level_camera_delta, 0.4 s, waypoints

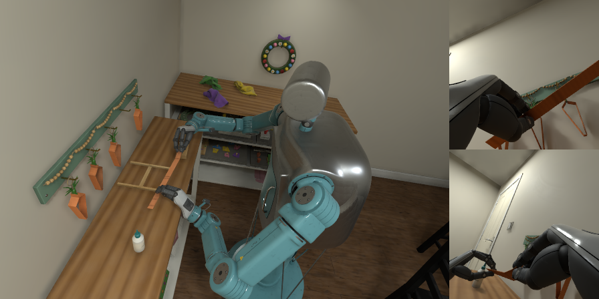R -92 662 804, -10 51 -85, -48 -77 -41, 0, tips 15 40 124, 22 51 126, 5 52 125. L -138 717 620, -92 10 38, 18 97 18, 0, tips 16 -43 121, 21 -53 124, 3 -54 123. Base. Camera 825, 9 62 78, 99 -14 0

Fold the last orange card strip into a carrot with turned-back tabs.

R500519495498494505500t501509497i499493498m500498499 L501492501467507516501t503478489i499523487m502510494 B500500500
